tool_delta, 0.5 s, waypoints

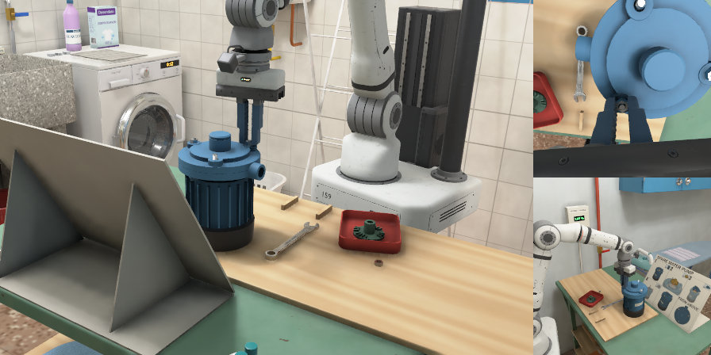R -22 295 991, 0 100 0, -95 0 32, 12. Base. Camera 493, 1 35 94, 100 -3 0

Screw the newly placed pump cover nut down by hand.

R500499500500500463515 B500500500
